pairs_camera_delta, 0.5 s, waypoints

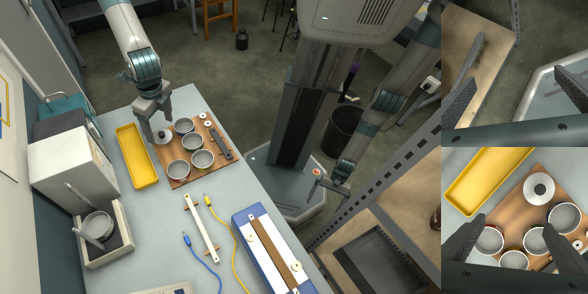R -203 -62 850, -5 55 83, 45 -73 51, 95. L 505 296 1258, -22 85 49, -88 -38 27, 128. Base. Camera 1667, -2 -57 -82

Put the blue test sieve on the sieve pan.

R: position x=+58 y=-49 z=+128 rotation rx=+0.6 ry=+0.7 rz=+1.1 | L: position x=+0 y=+0 z=+0 | base forward=+0 left=+0 turn_left=+0.0
